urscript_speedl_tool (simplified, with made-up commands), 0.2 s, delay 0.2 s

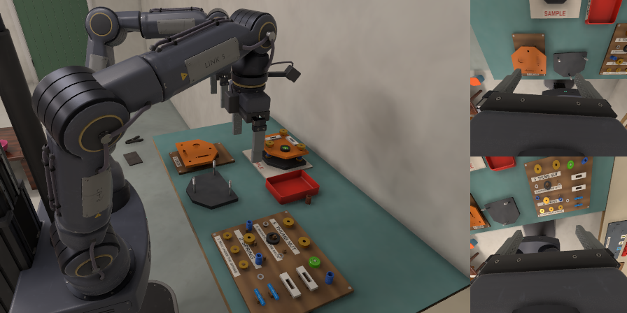R 30 337 584, 0 100 0, 32 0 -95, 110. L -45 388 960, 0 100 0, 32 0 -95, 110. Base. Camera 663, 1 54 84, 100 -2 0

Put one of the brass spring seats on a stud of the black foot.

right: speedl(in_tool([-0.001, -0.004, 0.002, -0.01, 0.00, 0.00]), a=5)
right: rq_move(0)
left: speedl(in_tool([-0.001, -0.004, 0.001, -0.01, 0.00, 0.00]), a=5)
left: rq_move(0)
set_base([0.032, 0.165, 0.17])
